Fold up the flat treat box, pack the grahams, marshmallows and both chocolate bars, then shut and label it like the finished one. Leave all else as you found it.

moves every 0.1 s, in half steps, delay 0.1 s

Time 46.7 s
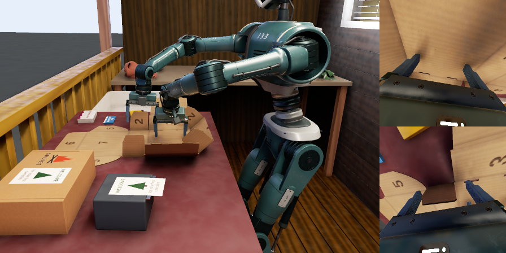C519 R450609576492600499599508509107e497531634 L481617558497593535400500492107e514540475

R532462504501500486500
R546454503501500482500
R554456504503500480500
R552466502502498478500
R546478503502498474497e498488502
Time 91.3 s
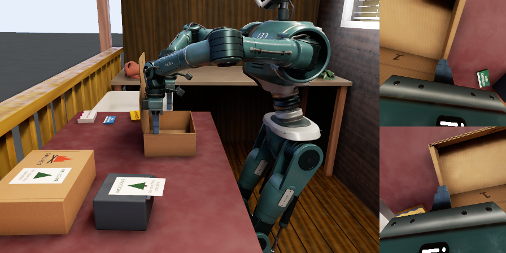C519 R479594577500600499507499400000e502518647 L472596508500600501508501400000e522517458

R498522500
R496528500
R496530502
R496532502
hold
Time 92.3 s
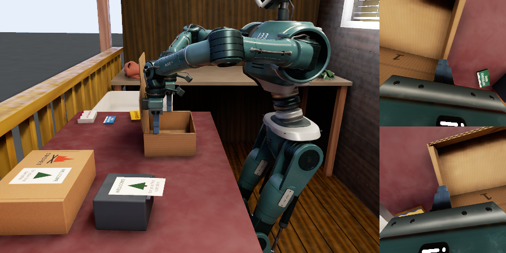C519 R479595577501600499507499400001e502519646 L472596508500600501508501400000e523517457

R540456505500478500500e511472517 L553454506500486500540
R555474508500468500528e514478521 L569480509500480500540
R563490508500464500500 L559496508500482500540
R563498508500464500531 L538502503500488498533
R563500508500464500500 L516502501
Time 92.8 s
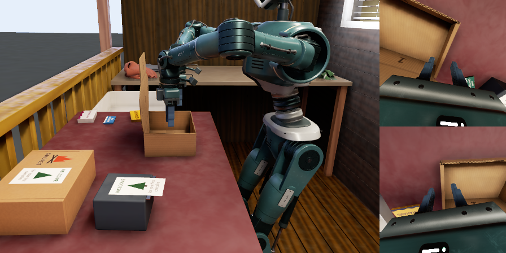C519 R491588579501600499529499404045e505515651 L485587509499600501521501402045e528512451

R561500508500466500528 L504502500
R557500508500468500500 Le498490504
R549502507500472500515
R534502506500480500500
R522502502502488500500
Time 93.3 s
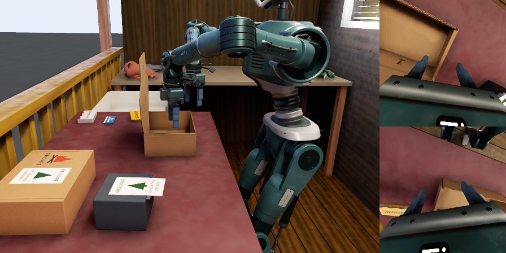C519 R506587581500600499557499418087e507515655 L487587509500600501523501403069e529510451

hold
R504502500500498500500
hold
hold
R498500500
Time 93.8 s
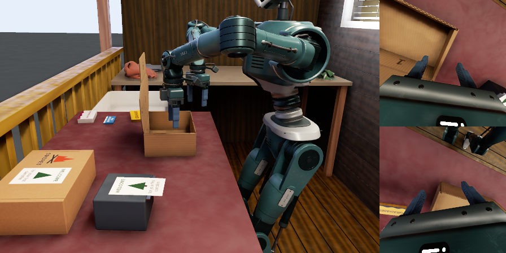C519 R509588581500600499562499421087e507515655 L487587510500600501523501403069e529510451

hold
L502500500
hold
hold
hold
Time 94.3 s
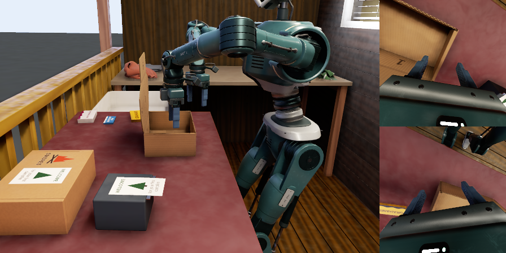C519 R509588581500600499561499421087e507515655 L487587509500600501523501403069e529510451

B501499505
B505495518
B511489536
B516485552
L498502500 B518483560
B518483559
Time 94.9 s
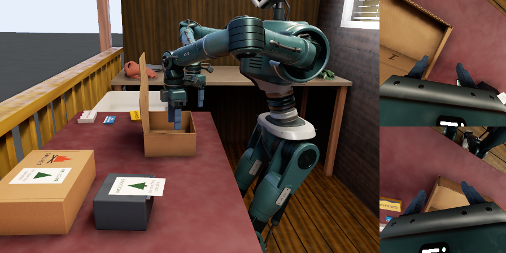C519 R502588577500600499569499427087e494515650 L488587503500600501533501405069e535510448

B515485550
B510490535
B505496516
hold
hold
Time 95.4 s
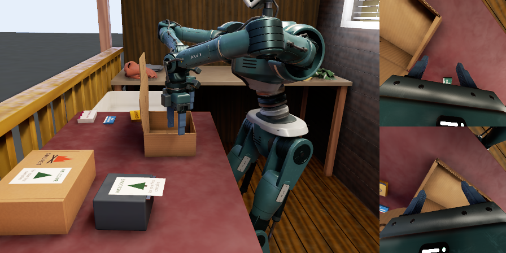C519 R493588568500600499579499439087e473515639 L490588493500600501547501412069e545510446

hold
hold
hold
R495500510500496500500 L497500488500498500500
R486500527500490500500 L492500474500496500500
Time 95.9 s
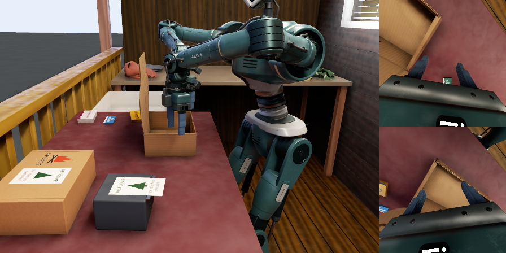C519 R493588568500600499579499439087e473515639 L490587493500600501547501412069e545510446

R471500550500482500500 L487500453500494500500
R459500571500476500500 L479498433500492500500
R452498586500470500500 L468498416500488500500
R446498594500468502500 L458500411500486500500
R440500594500466502500 L444500416498486500500e486508507
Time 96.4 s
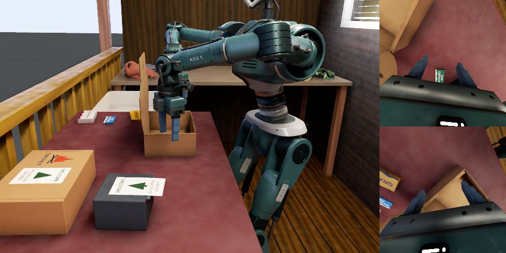C519 R483587585501600499590499457087e482517657 L484587476500600501554501416069e548512443

R436502591502464500500 L429498427498486500500e463506523
R430500585502464500500 L416498442498486500500e446512536
R421500578502464502500 L411506454498488500500e437524547
R415500570502464502500 L422530467498490502500e437534549
R410500564500464502500 L440556478500492502500
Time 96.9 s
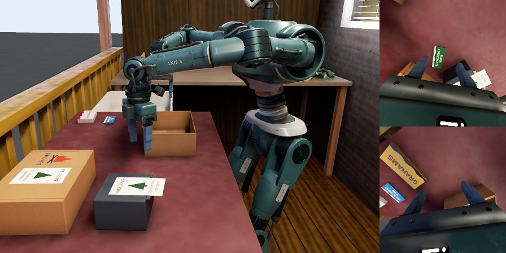C519 R465587608501600500599499487087e497521674 L464588459501600500564500423069e538516450

R406500559500464502500 L467574488
R406502555502466502500 L488578497
R411516548502468502500 L498560500
R425538541500472502500e476496478 L500538502
R454564525500482502500e479504481 L500516502
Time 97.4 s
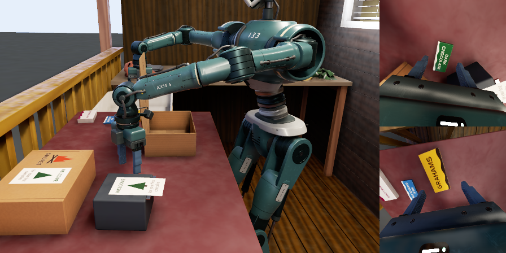C519 R441590623501600500598499518087e496522673 L458605457500600500565500424069e530528457

R482576507 L500506500
R498566498
R500542498
R500520500
hold
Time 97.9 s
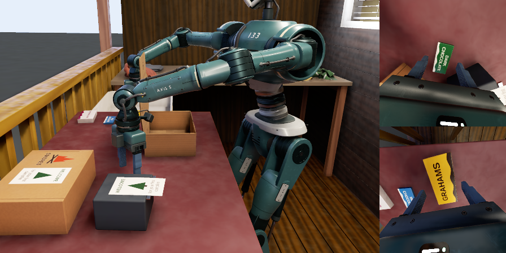C519 R437605625500600500597500523087e492524670 L458607457500600500565500424069e530529457

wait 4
R502498500
hold
hold
hold
R504514494 L500514500
